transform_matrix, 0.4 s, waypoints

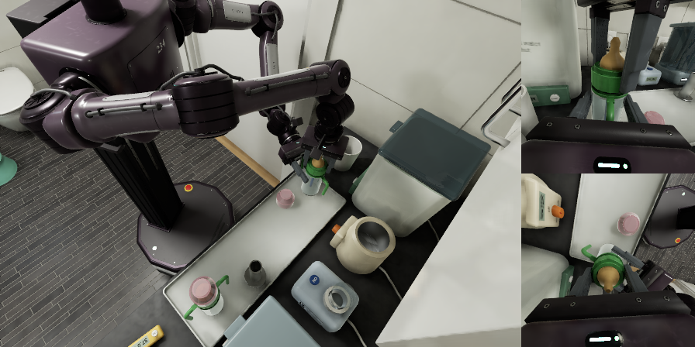R 565 36 140, 1 -1 -100, -100 7 -1, 57. L 564 37 88, 74 -65 -17, -66 -75 0, 57. Base. Camera 540 -462 775, -16 54 -83, 95 31 2
right matrix: -0.073 -0.997 0.010 0.565 -0.997 0.073 -0.006 0.036 0.005 -0.011 -1.000 0.140; gripper: 0.057
left matrix: 0.131 -0.662 0.738 0.564 -0.111 -0.749 -0.653 0.037 0.985 0.004 -0.172 0.088; gripper: 0.057
base: 0.000 0.000 0.000

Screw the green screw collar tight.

right matrix: -0.808 -0.590 0.003 0.564 -0.590 0.808 -0.011 0.035 0.004 -0.010 -1.000 0.139; gripper: 0.050
left matrix: 0.132 -0.661 0.739 0.565 -0.112 -0.750 -0.651 0.037 0.985 0.004 -0.173 0.087; gripper: 0.050
